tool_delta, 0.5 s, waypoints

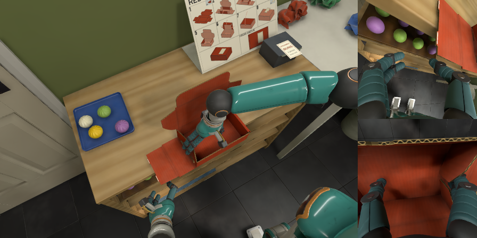R 55 705 297, -12 99 -3, -86 -12 -49, 126, tips 0 -75 145, 12 74 147, -12 74 146. L -97 774 138, -9 68 73, 73 -45 51, 50, tips 0 33 145, 12 -34 146, -12 -34 146. Base. Camera 1531, -4 88 48, 100 5 0

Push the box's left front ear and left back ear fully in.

R501498510494501500491t500508503i500500499m500499500 L504502519500500500482t500490499i500511500m500511500
